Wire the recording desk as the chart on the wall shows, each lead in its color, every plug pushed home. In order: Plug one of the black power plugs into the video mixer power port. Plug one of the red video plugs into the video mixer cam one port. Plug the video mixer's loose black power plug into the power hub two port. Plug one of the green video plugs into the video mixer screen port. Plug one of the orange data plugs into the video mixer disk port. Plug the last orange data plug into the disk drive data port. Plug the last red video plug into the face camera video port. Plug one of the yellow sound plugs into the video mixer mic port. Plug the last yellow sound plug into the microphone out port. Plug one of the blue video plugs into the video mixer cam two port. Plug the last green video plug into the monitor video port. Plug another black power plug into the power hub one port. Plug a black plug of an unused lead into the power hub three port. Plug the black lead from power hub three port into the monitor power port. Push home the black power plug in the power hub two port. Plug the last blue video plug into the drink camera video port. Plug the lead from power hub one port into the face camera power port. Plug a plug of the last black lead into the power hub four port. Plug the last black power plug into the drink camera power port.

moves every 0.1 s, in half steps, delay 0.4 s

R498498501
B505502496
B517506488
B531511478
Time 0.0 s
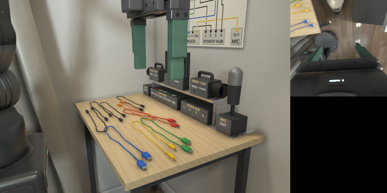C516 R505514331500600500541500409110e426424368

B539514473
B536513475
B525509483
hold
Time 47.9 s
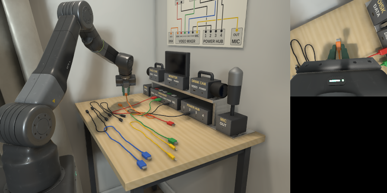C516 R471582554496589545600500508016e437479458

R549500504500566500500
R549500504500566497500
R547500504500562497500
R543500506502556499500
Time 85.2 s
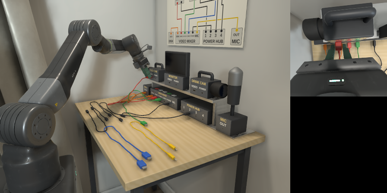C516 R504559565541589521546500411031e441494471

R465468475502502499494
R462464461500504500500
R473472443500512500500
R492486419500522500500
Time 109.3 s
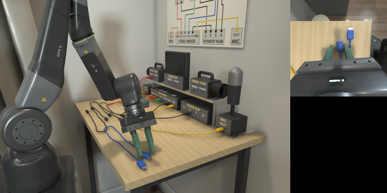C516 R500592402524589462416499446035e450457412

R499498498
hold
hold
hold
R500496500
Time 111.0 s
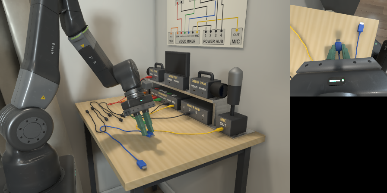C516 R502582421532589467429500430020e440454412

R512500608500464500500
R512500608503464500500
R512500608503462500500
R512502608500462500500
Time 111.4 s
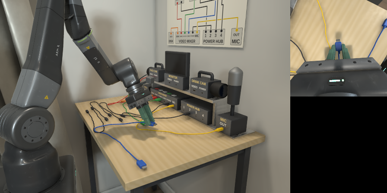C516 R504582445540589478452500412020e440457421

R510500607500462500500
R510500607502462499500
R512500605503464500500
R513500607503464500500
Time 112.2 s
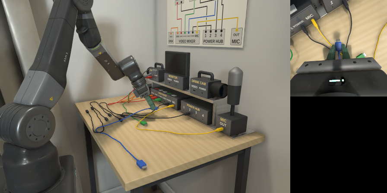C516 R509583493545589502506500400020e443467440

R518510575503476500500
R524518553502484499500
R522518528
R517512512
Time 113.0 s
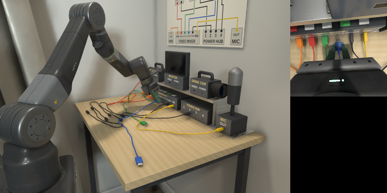C516 R516587529540589520545500411020e448481456

hold
hold
hold
R499496496
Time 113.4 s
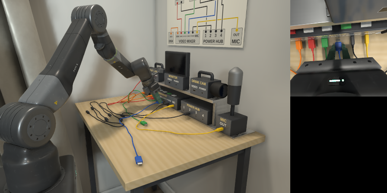C516 R518588530541589521545500411020e449483457

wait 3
R504498499498500501500
R508498501
R511498504
R512498506
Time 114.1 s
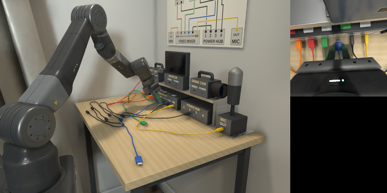C516 R518587530541589521545500411020e449482457

R515498506
R519500508502500499500
R521502511503500495500
R521502511
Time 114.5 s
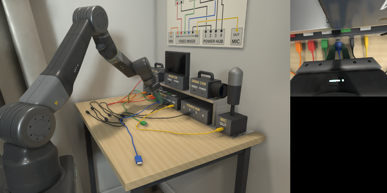C516 R520587531540589520545500411020e450484458

R520502509
R517502509
R508500504503498498500
R499498498503498500500
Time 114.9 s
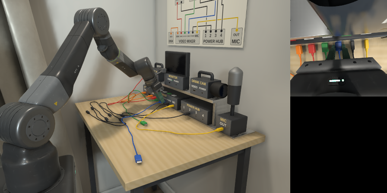C516 R521588532540589520545500411020e452485459

R498498497
R498498497500500500500
hold
R500498497
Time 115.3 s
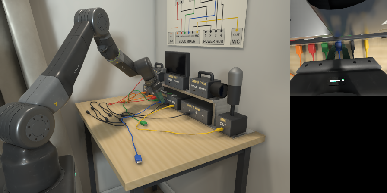C516 R521587532540590520546500411020e452485459

R500498497500500500511
hold
hold
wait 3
R496494498
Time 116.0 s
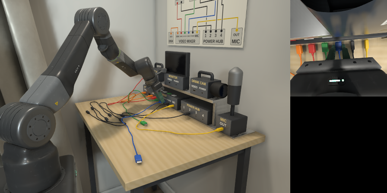C516 R521587532539590520546500411020e452485458

R487480493
R478464485500502500489
R469458471500508500500
R465460459500518503500
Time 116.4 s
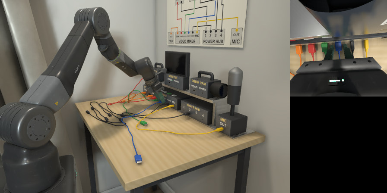C516 R521587532539590520546500411031e452485458

R465472436498534504500
R464486416496548508500
R459494400497558510500
R457494391499564511500
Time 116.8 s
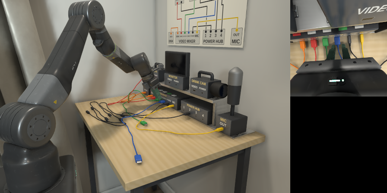C516 R516581527540590519542500409020e448480455

R456492387500568513500
R456492387502568512500
R455494388502568512500
R455494388504568512500
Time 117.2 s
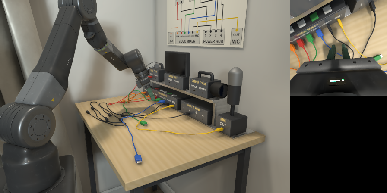C516 R508578509538592502505500400020e443472447

R457492388506566511500
R460492394505562509500
R465494410505552509500
R471498428505542506500
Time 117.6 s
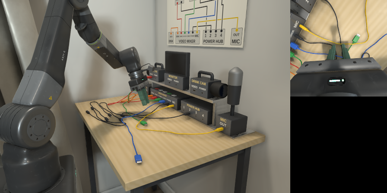C516 R499577485527595487456501410020e439464437

R480504449502530503500
R488510469501518502500
R494512487501510502500
R498510494
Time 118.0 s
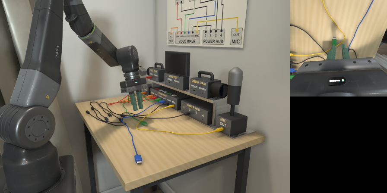C516 R491575464514597483423500437020e436458424

R499506498
hold
hold
hold
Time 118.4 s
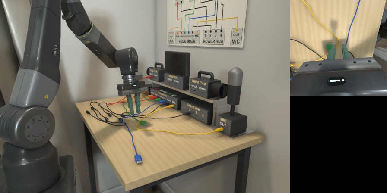C516 R488577458511598482415500447020e436456421

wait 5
R502520499504504502500
R503542498509506505500
R503550495509506505500
R502548493505506503500
R503544495
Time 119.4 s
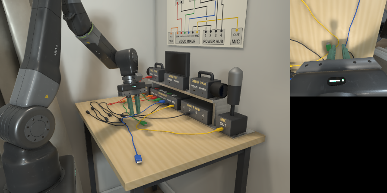C516 R488578458511598482415500447020e436456421

R503538495
R501522494
R499506496502500499500
R499500498
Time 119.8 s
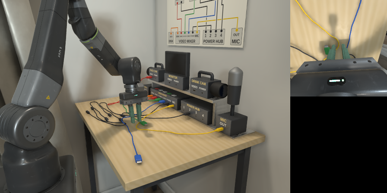C516 R489588458507599487413500451020e441459426

R499498498501500502497
hold
R500500500500500500497
R500500500500500500497
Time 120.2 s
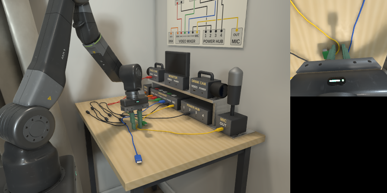C516 R490594457507599487413500451020e444461429

hold
R499500498502500499497
R498498497502500499497
R499498498500500500497
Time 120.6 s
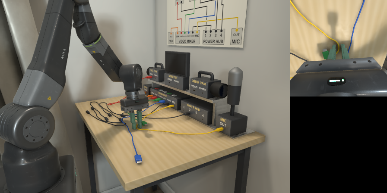C516 R489594457506599488413500451017e444461429

R502500499500500500497
R500500497500500500497
hold
R499498498500500500497
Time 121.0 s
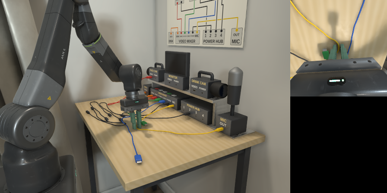C516 R489593457507599488413500451013e444461429

hold
hold
hold
hold
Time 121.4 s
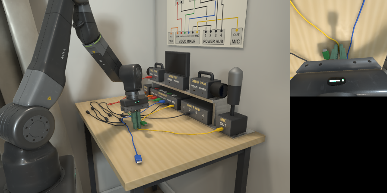C516 R490594457506599488413500451006e444461429

R499482498500500500506
R502466499
R508460494500496500500
R518466488500492500500
R539480479500486500500
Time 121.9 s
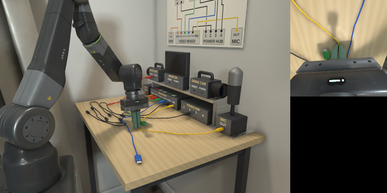C516 R489593457506599488413500451003e444461429

R559494468500478500500
R570502465500474500500
R570504465499474498500
R554510472499480498500
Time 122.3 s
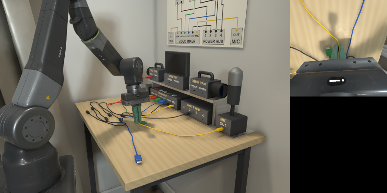C516 R492586456507599488414500449003e441459424

R535520480500486497500
R520530489500492497500
R506534495500496500515
R500522497
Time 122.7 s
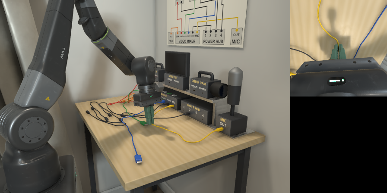C516 R506586450508599490425500434003e448460422

hold
hold
hold
hold
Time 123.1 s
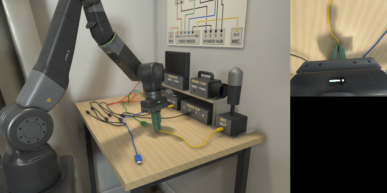C516 R511592447510599490430500429003e454463424

R499496498
R497480500
R497462502499502498517
R490452513496504495500
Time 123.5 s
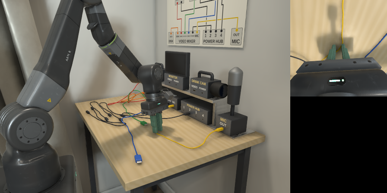C516 R511593447510599490430500429018e455463425

R480452526494506492500
R466464547489512489500
R455478566483516485500
R450488575479518483500
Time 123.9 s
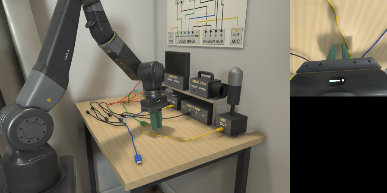C516 R511589447510599490429500429018e452462423

R450488575479518483500
R456490563483516488500
R464492549485512491500
R478494530491508495500
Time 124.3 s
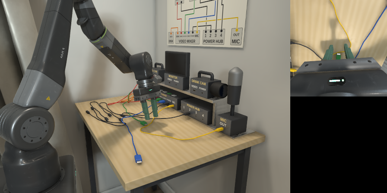C516 R504581457517597480424500435035e444460426

R486496518495506497500
R493498508
R497498502
R499498498500500500500
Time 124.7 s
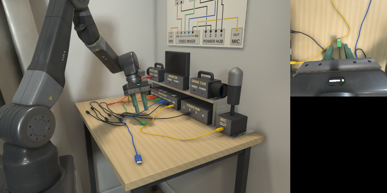C516 R495579472523591465417500445035e440465438

hold
hold
R503516490500500500496
R509534483
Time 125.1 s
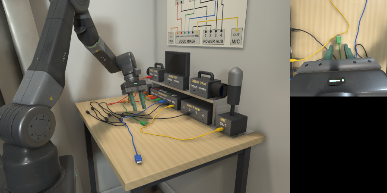C516 R493579474524589462415500447035e439466440

R513546477500498500500
R511550476
R508542478
R508532484500500500469
R504516489
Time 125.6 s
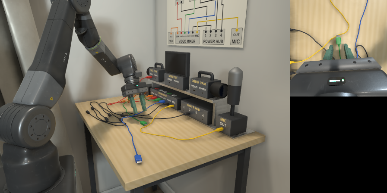C516 R494582473524589461415500447035e440467442

hold
hold
R502504493
R502486493
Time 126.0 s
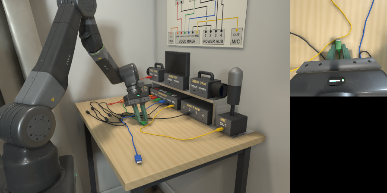C516 R496591469524589461416500447020e444470445

R502462496500498500500
R501434502502496499500
R502418509500490500500
R507422522500476500500
R514434540500462500500
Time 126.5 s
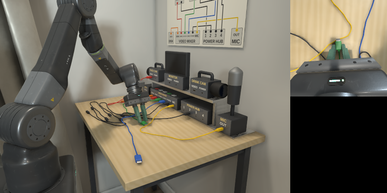C516 R496591468524589461416500446020e443470444

R519440554500446500500
R522440564500436500500
R523444568500432500500
R523454568502432499500
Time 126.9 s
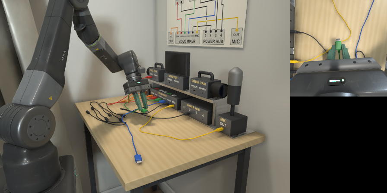C516 R497575471528589465421500438020e439464436

R526464569502430499500
R525474567500430500500
R525486567500432500500
R525494567502434499500
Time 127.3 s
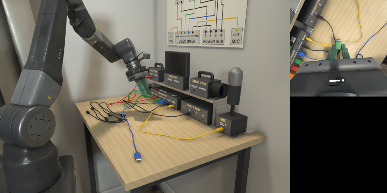C516 R502563485540589480456499410020e436461432

R526496561502440499500
R527500553503450500500
R538502544501468502500
R549504536500482500500
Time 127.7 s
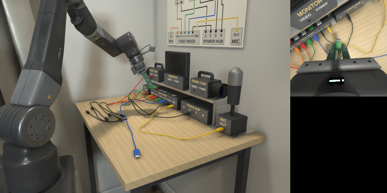C516 R507557500545589502507499400020e436461432

R548506528
R541504519
R526500510
R514498504
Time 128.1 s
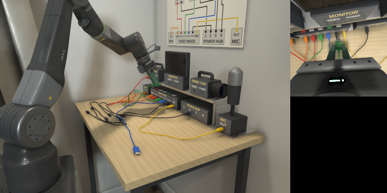C516 R514557513541589519542500409020e441464436

R506498501
hold
R499498498
hold
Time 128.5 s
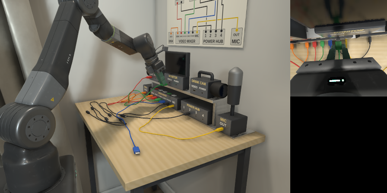C516 R523559518540589520545500411020e446469441

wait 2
R502494499
R507492502
R511494504
R514496504
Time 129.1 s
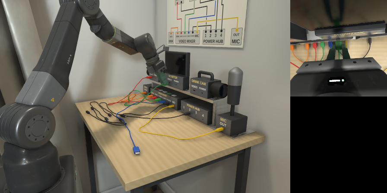C516 R524559519540589520545500411020e446469441

R519498508
R527498512503500495500
R532502515505498491500
R534506517507498489500
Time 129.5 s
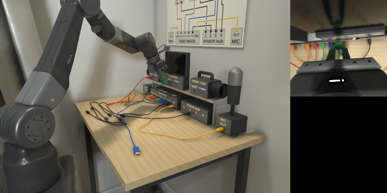C516 R524558519539590520545500411020e447470442

R530508515
R524508511
R512506506503500498500
R503504500502500499500
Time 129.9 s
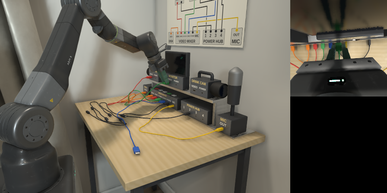C516 R526557520540589520546500411021e448471443

R502502499
R502502499500500500500
hold
hold
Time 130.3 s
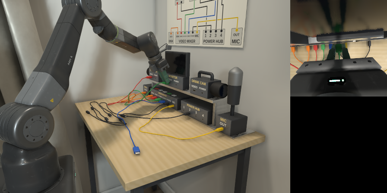C516 R527557520540589521546500411020e449471443

R500502497
R498502497
R496500495
hold
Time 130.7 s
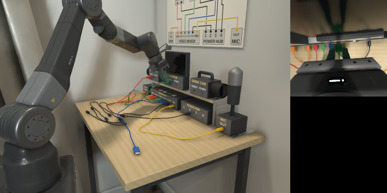C516 R527557520540589521546500411020e448471443

hold
hold
hold
hold
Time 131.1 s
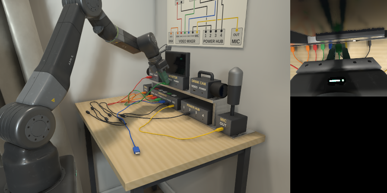C516 R526558520540589521546500411020e448470443

hold
R498496497
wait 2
R499498498
hold
R499498498502500496500
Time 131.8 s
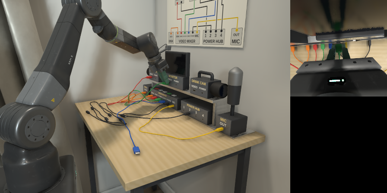C516 R526558520540589521546500411020e448470442

R498498497504500492500
R496496495505500491500
R498496497507500489500
R498498497506500488500
R496498495506500488500
R496496495505500491500
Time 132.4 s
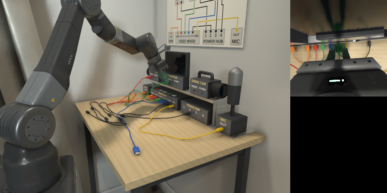C516 R526558520543588522546500411020e447470442

R498496497505500493500
R499498498502500496500
R499498498500500497500
hold
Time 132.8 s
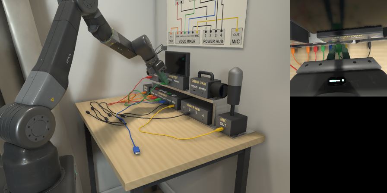C516 R526557520550583525546500411020e445468440

hold
R506498501
R514498504
R518500506502500499500
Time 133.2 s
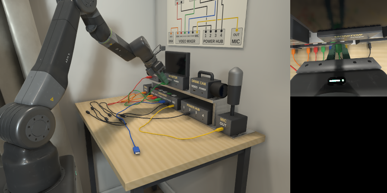C516 R525557520553581527546500411020e445467440

R519500508
R523502510502500496500
R524504511503500495500
R519504508503500495500
